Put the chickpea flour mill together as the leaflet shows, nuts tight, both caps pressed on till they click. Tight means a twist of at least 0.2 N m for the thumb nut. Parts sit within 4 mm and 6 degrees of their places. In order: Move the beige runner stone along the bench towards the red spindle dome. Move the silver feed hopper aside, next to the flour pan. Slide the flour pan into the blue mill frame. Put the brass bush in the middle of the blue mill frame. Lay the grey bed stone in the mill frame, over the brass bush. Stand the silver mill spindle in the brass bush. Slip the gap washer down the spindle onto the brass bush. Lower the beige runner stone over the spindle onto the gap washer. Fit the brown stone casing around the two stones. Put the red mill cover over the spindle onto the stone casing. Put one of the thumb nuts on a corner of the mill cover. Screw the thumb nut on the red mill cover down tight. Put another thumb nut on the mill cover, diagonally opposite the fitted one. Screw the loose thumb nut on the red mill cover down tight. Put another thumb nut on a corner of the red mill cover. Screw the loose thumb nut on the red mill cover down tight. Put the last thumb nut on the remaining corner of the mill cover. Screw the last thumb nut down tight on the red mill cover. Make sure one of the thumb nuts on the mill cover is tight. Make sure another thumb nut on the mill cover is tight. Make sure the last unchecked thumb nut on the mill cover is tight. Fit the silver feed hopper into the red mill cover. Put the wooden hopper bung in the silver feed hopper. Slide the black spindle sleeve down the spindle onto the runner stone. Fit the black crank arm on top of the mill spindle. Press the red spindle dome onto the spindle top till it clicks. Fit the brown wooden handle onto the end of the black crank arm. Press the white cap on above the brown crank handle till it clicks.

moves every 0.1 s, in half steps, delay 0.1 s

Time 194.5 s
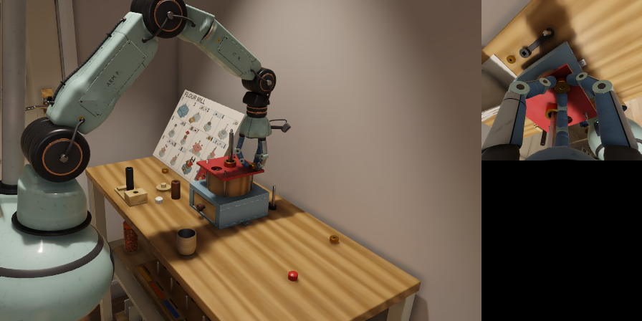C521 R515620552500600500456500410023t500481646i519508646m483511646e453516508

R500500500500386500500
R500500500498382499500t500499500i501501500
R500502500498382499500t500498500i501502500m499501500
R500500500500384500500i501502500
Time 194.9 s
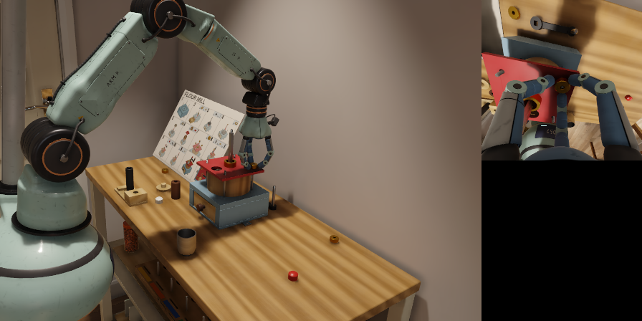C521 R515621552500600500528500404028t500478646i520510646m481511646e453516508

R500500500500384500500m499501500
R500500500500382500500t500509501i494497501m508495501
R500500500500382500500t500501500i498499500m501499500
R500500500499382502500t500506498i492495497m507495497
